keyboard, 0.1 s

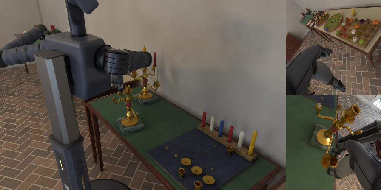R -171 674 1437, -4 96 26, 13 26 -96, 34, tips 15 22 124, 24 71 126, 6 71 125, -10 40 65, -22 39 59. L -642 466 1567, 0 100 0, 19 0 -98, 96, tips 15 12 123, 21 -106 124, 4 -106 125, -13 -107 122, -28 -104 102. Camera 889, -1 45 89, 100 3 0

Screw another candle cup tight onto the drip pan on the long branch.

-
